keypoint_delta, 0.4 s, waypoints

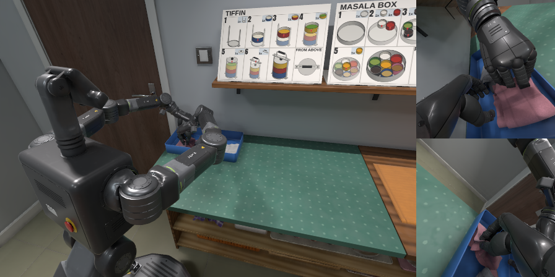R -172 665 978, -8 99 10, -96 -10 26, 0, tips 13 37 125, 20 51 126, 4 53 126, -13 47 122, -27 49 109. L -163 661 1083, 6 100 -5, -99 7 14, 38, tips 15 -20 124, 21 -73 125, 4 -73 126, -12 -74 121, -28 -76 109. Base. Camera 1509, -4 55 83, 100 7 0

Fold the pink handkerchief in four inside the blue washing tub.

R500500500t504525490i499487495m501492496r500500500l500500500 L510537491489497507480504506t500500500i500499500m500500500r500500500l500500500 B500500500
